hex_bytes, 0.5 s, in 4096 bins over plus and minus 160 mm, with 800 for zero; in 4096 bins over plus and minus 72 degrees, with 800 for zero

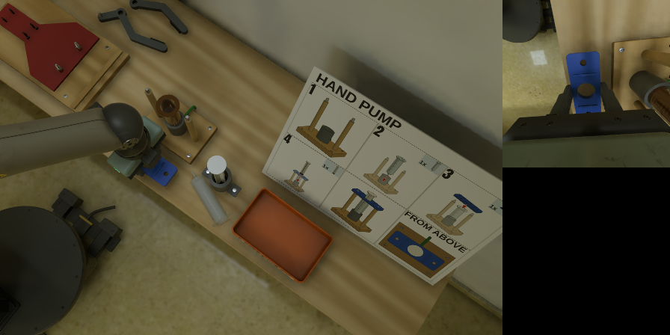R -217 987 254, 0 100 0, 58 0 81, 47. Camera 1027, 0 97 24, 100 0 0

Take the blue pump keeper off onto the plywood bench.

7FF7FE94E800800800AA4
